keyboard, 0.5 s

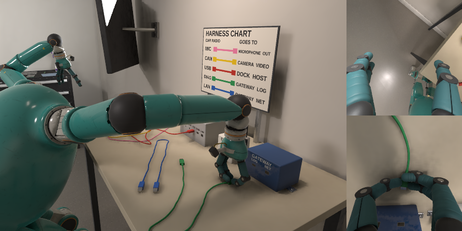R 174 427 652, 0 100 0, -50 0 86, 4, tips 0 -13 129, 12 3 127, -12 14 131. L -579 267 1388, 12 97 23, 89 0 -46, 126, tips 0 75 145, 12 -74 147, -12 -74 147. Base. Camera 432, 0 31 95, 100 0 0

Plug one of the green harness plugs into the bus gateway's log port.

R> z13 thumb 0 -16 6 index 0 11 1 middle 0 21 7
